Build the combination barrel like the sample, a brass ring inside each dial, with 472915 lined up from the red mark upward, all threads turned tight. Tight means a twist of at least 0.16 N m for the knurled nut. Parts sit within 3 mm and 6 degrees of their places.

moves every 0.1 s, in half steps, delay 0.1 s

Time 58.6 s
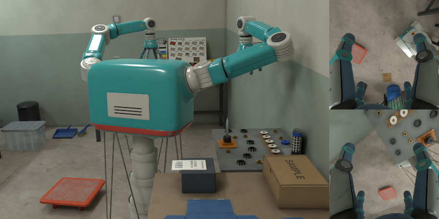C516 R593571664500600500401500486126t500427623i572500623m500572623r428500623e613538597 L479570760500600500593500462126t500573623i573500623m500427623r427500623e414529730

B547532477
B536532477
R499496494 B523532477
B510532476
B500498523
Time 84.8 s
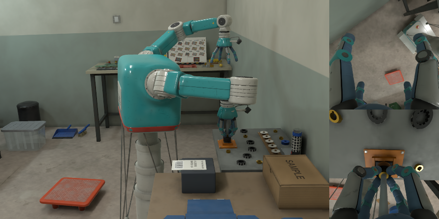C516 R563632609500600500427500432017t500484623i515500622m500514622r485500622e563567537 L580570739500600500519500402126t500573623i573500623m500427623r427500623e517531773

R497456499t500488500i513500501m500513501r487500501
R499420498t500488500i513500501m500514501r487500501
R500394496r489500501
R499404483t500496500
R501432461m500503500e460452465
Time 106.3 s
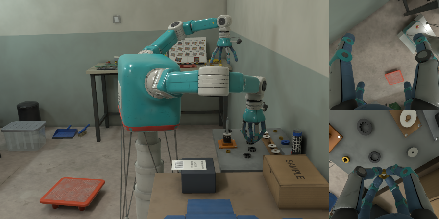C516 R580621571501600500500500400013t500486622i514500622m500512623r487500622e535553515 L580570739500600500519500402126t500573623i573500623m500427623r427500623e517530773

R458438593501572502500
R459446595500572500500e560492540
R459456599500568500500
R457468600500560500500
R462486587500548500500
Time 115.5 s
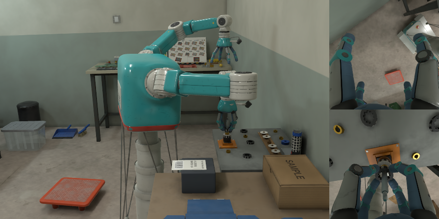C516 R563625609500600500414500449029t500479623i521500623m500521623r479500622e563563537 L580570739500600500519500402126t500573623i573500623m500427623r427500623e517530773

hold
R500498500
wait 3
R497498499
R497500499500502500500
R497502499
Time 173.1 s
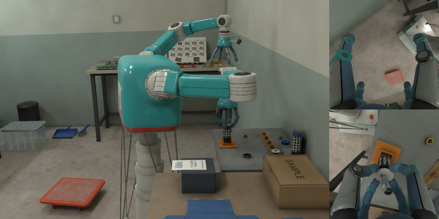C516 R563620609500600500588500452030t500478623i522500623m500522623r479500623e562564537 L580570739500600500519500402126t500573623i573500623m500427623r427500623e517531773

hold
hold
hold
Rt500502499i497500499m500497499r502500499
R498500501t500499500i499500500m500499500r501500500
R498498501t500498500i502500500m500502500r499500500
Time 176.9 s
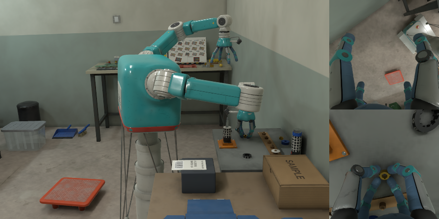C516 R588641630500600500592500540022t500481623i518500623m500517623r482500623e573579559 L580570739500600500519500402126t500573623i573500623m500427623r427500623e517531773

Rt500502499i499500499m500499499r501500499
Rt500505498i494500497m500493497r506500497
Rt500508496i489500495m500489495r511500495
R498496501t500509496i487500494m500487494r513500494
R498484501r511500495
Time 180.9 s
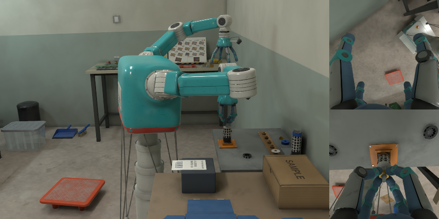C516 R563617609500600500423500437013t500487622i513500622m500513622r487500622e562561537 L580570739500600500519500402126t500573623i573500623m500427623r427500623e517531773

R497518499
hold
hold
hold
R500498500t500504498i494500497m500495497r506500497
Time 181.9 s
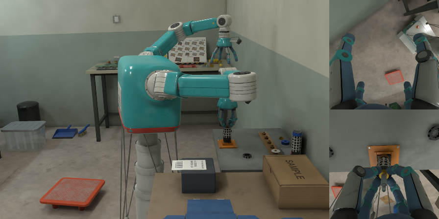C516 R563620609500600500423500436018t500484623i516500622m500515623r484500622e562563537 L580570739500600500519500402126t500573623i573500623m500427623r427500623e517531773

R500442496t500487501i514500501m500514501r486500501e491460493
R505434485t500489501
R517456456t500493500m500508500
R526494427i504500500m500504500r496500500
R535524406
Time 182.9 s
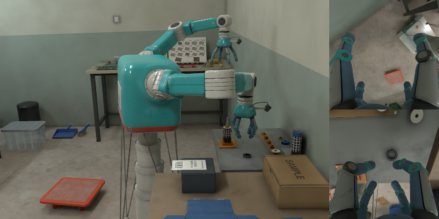C516 R576623578500600500423500436047t500469623i530500623m500530623r469500623e540556518 L580570739500600500519500402126t500573623i573500623m500427623r427500623e517531773

R507560480
R502538495
R500516500
hold
hold
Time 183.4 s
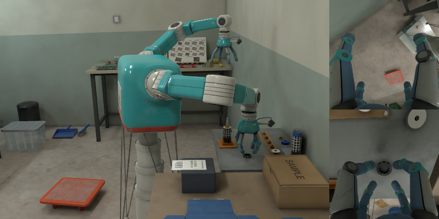C516 R578635575500600500423500436047t500469623i531500623m500530623r469500623e540561516 L580570739501600500519500402126t500573623i573500623m500427623r427500623e517531773

hold
R498512501t500501500i497500500m500497500r502500500
R496524502t500505499i492500498m500492498r508500498
R496526502t500501500i498500500m500498500r502500500
R498518501t500505499i494500498m500494498r506500498
R497510499t500500501i502500501m500503501r498500501
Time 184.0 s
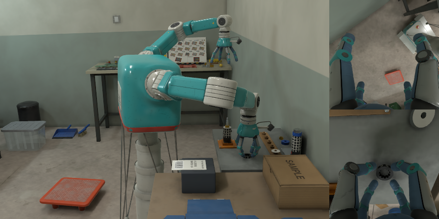C516 R577640575500600500423500436040t500472623i526500622m500526622r474500622e540563517 L580570739500600500519500402126t500573623i573500623m500427623r427500623e517531773

R499504498
hold
Rt500499500
R498500501i502500500
Rt500498500
Rt500504500i497500500m500496500r504500500
Ri496500500m500495500
Rt500505500r505500500
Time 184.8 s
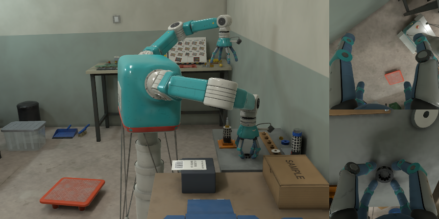C516 R577641575500600500423500436042t500472623i528500623m500527623r473500623e541564517 L580570739501600500519500402126t500573623i573500623m500427623r427500623e517531773

Rt500505500i495500500m500495500r505500500
Rm500495500r505500500
Rt500502499i498500499m500497499r502500499
Rt500505498i493500497m500492497r507500497
Rt500508497i488500495m500488495r511500495
R500496500t500509496i488500495m500487494r512500495
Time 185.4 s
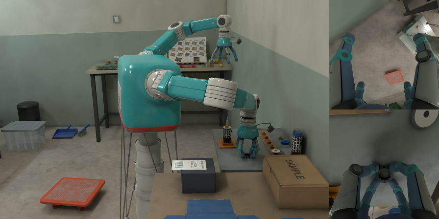C516 R577641575500600500423500436031t500478623i522500623m500522623r478500623e541564517 L580570739501600500519500402126t500573623i573500623m500427623r427500623e517531773

R497484499e497484499
R498466501m500488495
R496436510500504500500t500507497
R489412522500510500500
R483394542500516500500
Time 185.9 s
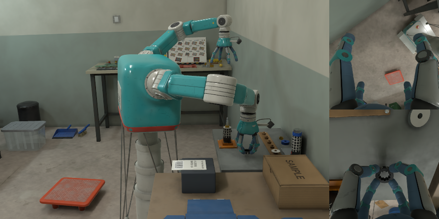C516 R577634576500600500422500437029t500479622i522500622m500522622r479500622e540560517 L580570739500600500519500402126t500573623i573500623m500427623r427500623e517531773

R477388559500520500500
R469394578500522500500
R464410591500522500500
R457444602500522500500e577488566
R458480604500520500500
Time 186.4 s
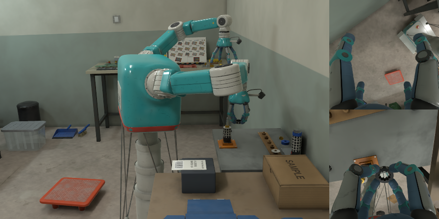C516 R570608592501600500412501452029t500479622i522500622m500522622r479500622e548553523 L580570739500600500519500402126t500573623i573500623m500427623r427500623e517531773

R468516576500516500500
R481540543501512502500
R490550517
R495546504500502500500
R500532500
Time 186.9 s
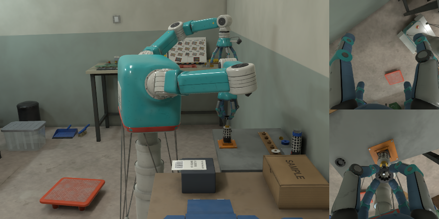C516 R562612609500600500407500463029t500479622i522500622m500522622r479500622e562557537 L580570739501600500519500402126t500573623i573500623m500427623r427500623e517531773

R499520498
R497508499
hold
hold
R500498500
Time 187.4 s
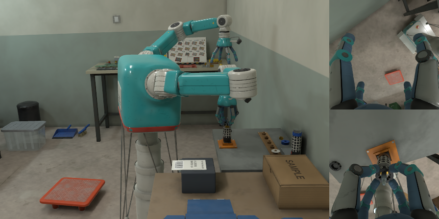C516 R562618609500600500407500463029t500479622i522500622m500522622r479500622e562560537 L580570739500600500519500402126t500573623i573500623m500427623r427500623e517531773

hold
R500500500
R498502501
R498504501
R498504501
R497504499
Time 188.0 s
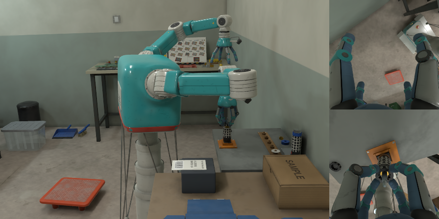C516 R563619609500600500407500463029t500479622i522500622m500522622r479500622e562561537 L580570739500600500519500402126t500573623i573500623m500427623r427500623e517531773

R499504498
R499504498
R498504501
hold
hold
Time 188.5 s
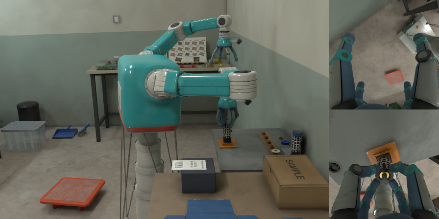C516 R563621609500600500407500463029t500479622i522500622m500522622r479500622e563562537 L580570739500600500519500402126t500573623i573500623m500427623r427500623e517531773

hold
R497498499t500504499i494500498m500494498r505500498
Rt500501500i499500500m500499500r501500500
Rt500499500i501500500m500501500r499500500
R500494500t500497500i503500500m500503500r497500500
R500480500t500496500i504500500m500504500r496500500
R499460498500498500500t500493500i507500500m500507500r493500500
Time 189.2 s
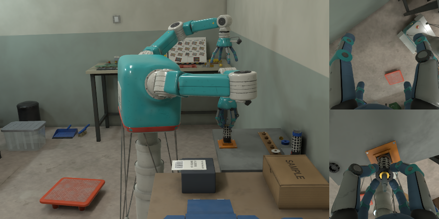C516 R563621609500600500407500463033t500477623i524500623m500524623r477500623e563562537 L580570739500600500519500402126t500573623i573500623m500427623r427500623e517531773

R505440496500494500500t500494500
R513432490502486499500r495500500
R540454471500472500500t500498500
R566484451500456500500
R583512438501440502500
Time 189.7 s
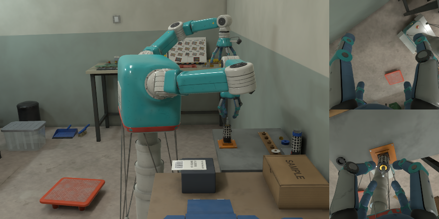C516 R567608607500600500412501453047t500470623i530500623m500530623r470500623e559556534 L580570740501600500519500402126t500573623i573500623m500427623r427500623e517531773

R591526432500426500500e475514471
R595532431499420498500e484516483
R593534432499418498500e492514490
R589544433500420500500e498522494
R583554438500424500500
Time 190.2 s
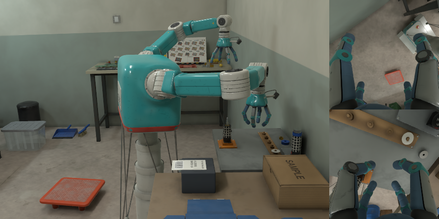C516 R592615590500600500458500409047t500470623i531500623m500530623r470500623e554559528 L580570739500600500519500402126t500573623i573500623m500427623r427500623e517531773

R561566453500436500500
R540570471499452498500
R520556485501474497500
R507536495
R499514498499498498500
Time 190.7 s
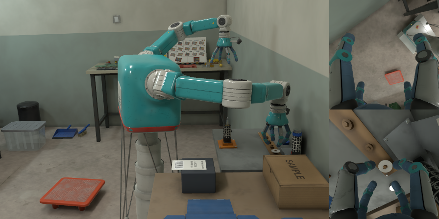C516 R607631579500600500506500400047t500470623i531500623m500530623r470500623e556568529 L580570739500600500519500402126t500573623i573500623m500427623r427500623e517531773

R498502501
hold
hold
R497510499
R496524500
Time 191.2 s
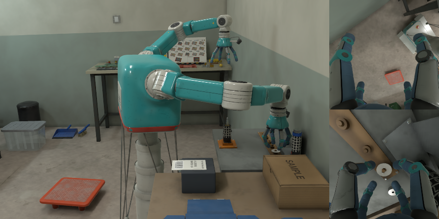C516 R607634579500600500507500400047t500470623i531500623m500530623r470500623e556569529 L580570739500600500519500402126t500573623i573500623m500427623r427500623e517531773

R496526500
R497516499
R497508499
R498504501
hold
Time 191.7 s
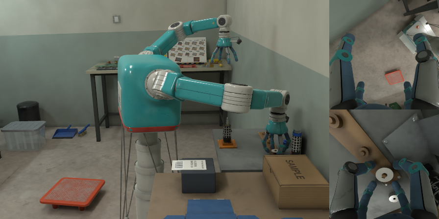C516 R607639579500600500507500400047t500470623i531500623m500530623r470500623e556571529 L580570739500600500519500402126t500573623i573500623m500427623r427500623e517531773

R500498500
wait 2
Rt500504500i496500500m500496500r503500500
Rt500508500i492500500m500492500r508500500
Rt500504499i495500499m500494499r505500499
Rt500502500i498500500m500498500r502500500
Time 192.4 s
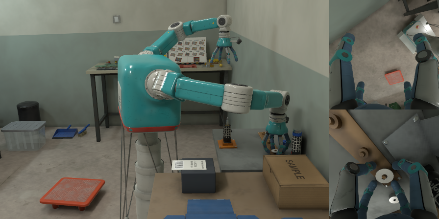C516 R607640579500600500507500400041t500473623i528500623m500528623r472500623e556571529 L580570739500600500519500402126t500573623i573500623m500427623r427500623e517531773

Rt500504500i496500500m500496500r504500500
Rr503500501
Rt500504500i496500500m500496500
Rt500501499i498500499m500498499r501500499
R497496499t500503498i496500498m500495498r505500498
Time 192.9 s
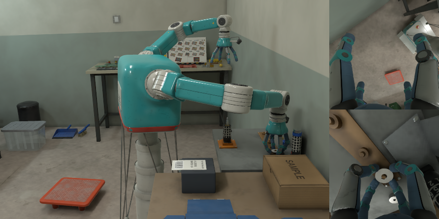C516 R607639579500600500507500400031t500478623i522500623m500523623r477500623e556571529 L580570739500600500519500402126t500573623i573500623m500427623r427500623e517531773

R497486499
R496470502t500503499r504500499
R490448506500504500500
R478430515500510500500
R458420530500518500500i497500499
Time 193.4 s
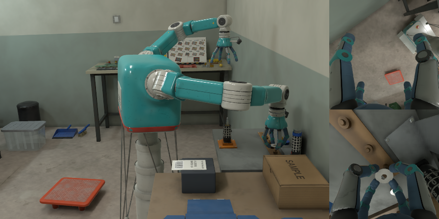C516 R606632580500600500504500400030t500479622i522500622m500522623r478500623e556569529 L580570739500600500519500402126t500573623i573500623m500427623r427500623e517531773

R439420542500522500500
R427428549500526500500
R421436556501528502500
R418442559501530502500
R417448560500530500500e511472515
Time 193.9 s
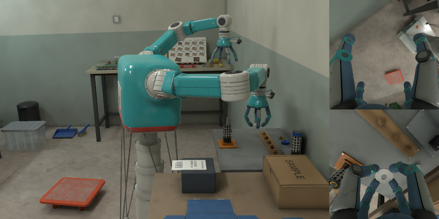C516 R590615590500600500485500401030t500479622i522500622m500522623r478500623e554560528 L580570739500600500519500402126t500573623i573500623m500427623r427500623e517531773

R413458562500528500500e517476521
R413472562501526502500e524484527
R425488554501520502500
R439500542500514500500
R461506527
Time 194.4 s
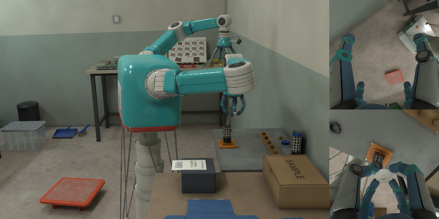C516 R568606606500600500462500407030t500479622i522500622m500522623r478500623e559555534 L580570739500600500519500402126t500573623i573500623m500427623r427500623e517531773

R481506512
R493504503
hold
hold
R500498500
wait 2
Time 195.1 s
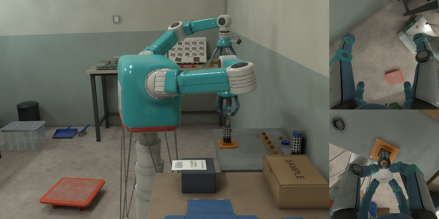C516 R563608609500600500460500408030t500479622i522500622m500522623r478500623e561556537 L580570739500600500519500402126t500573623i573500623m500427623r427500623e517531773

R500504500
R500510500500502500500
R499518498
R497520499
R497520499
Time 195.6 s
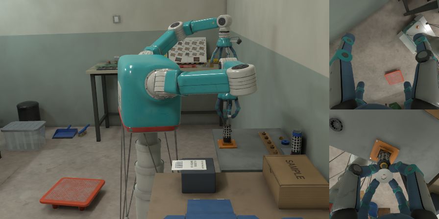C516 R563611609500600500459500409030t500479622i522500622m500522623r478500623e562558537 L580570739500600500519500402126t500573623i573500623m500427623r427500623e517531773

R498520501
R498518501
R498516501
R498514501
R497512499
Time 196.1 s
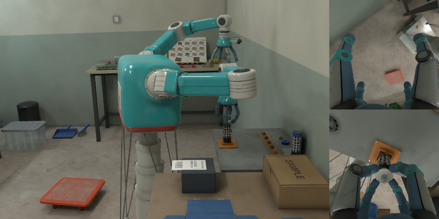C516 R563617609500600500459500409030t500479622i522500622m500522623r478500623e562561537 L580570739500600500519500402126t500573623i573500623m500427623r427500623e517531773

R497512499
R499512498
hold
R498500501
hold
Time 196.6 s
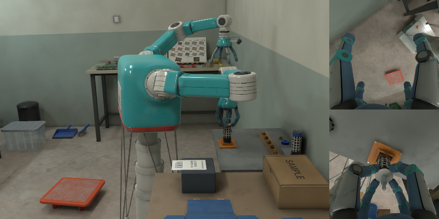C516 R563620609500600500459500409030t500479622i522500622m500522623r478500623e562563537 L580570739500600500519500402126t500573623i573500623m500427623r427500623e517531773

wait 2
R500498500t500501500i498500500r503500499
Ri499500500m500499500r501500500
Rt500499500i501500500m500501500r499500500
R497494499t500498500i502500500m500502500r498500500
R497478499t500496500i503500500m500504500r496500500
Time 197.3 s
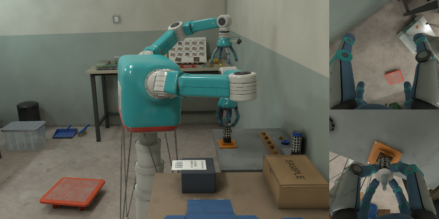C516 R563620609500600500459500409031t500478623i522500623m500523623r478500623e562563537 L580570739500600500519500402126t500573623i573500623m500427623r427500623e517531773

R500460500i503500500
R510442503500494500500t500497500
R526436505500486500500t500498500i502500500m500502500r498500500
R560460510500472500500i502500500
R595494515500458500500t500499500e520504528
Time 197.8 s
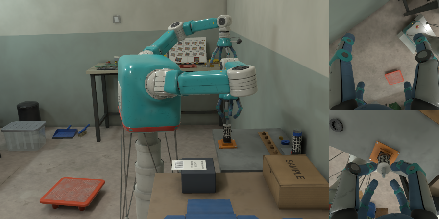C516 R566609610500600500463500407040t500473623i526500623m500527623r473500623e562558537 L580570739501600500519500402126t500573623i573500623m500427623r427500623e517531773

R615520518500444500500
R621530522500436500500
R621534520500430500500
R622536519499428498500
R621544520499430498500
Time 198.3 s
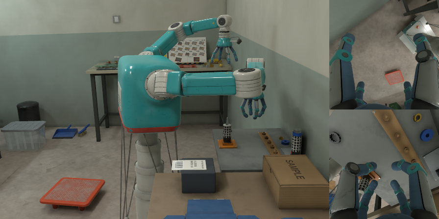C516 R595613615499600500513500401041t500473623i527500623m500527623r473500623e569563548 L580570739501600500519500402126t500573623i573500623m500427623r427500623e517531773

R612554519499436498500
R586566514502446499500
R556574510501460497500
R528562504501478497500
R510538503
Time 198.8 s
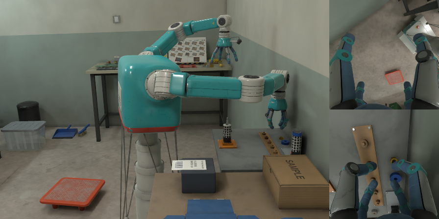C516 R620629620499600500561501421041t500473623i527500623m500527623r473500623e575573564 L580570739501600500519500402126t500573623i573500623m500427623r427500623e517531773

R502516499499498498500
R498504501
hold
hold
R504498498t500504500i497500500m500496500r504500500
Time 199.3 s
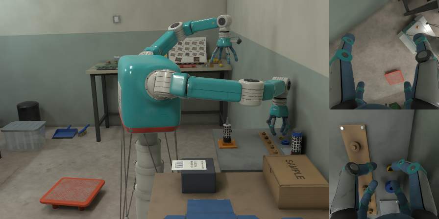C516 R622635621500600500564500423041t500473623i527500623m500527623r473500623e575575565 L580570739500600500519500402126t500573623i573500623m500427623r427500623e517531773

R509502496i496500500m500495500
R510512498t500504500r504500500
R510522498t500504500i496500500m500495500r505500500
R506522500t500501500i499500500m500499500r501500500
R502518499t500503499i495500498m500494498r505500498
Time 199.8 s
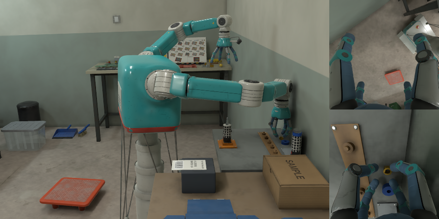C516 R624638620500600500564500423032t500477623i524500623m500523623r477500623e576577567 L580570739500600500519500402126t500573623i573500623m500427623r427500623e517531773

R497510499t500501500i498500500m500499500r502500500
R497504499t500502499i497500499m500496499r504500499
Rt500502499i497500499m500496499r504500499
Rt500500501i500500501m500501501r499500501
Rt500501500i498500500m500498499r502500499
